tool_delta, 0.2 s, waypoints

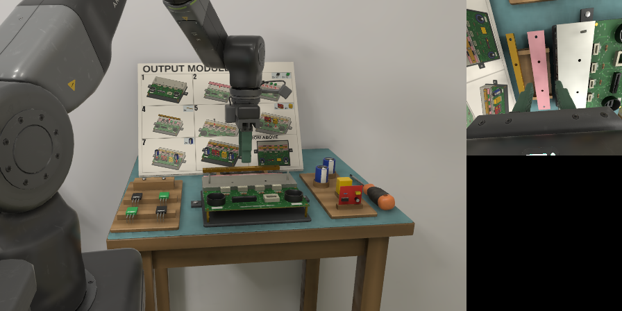R 26 280 886, -1 100 0, 11 0 -99, 39. Base. Camera 360, 0 30 95, 100 0 0

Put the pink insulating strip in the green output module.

R501495514500501500500 B500500500
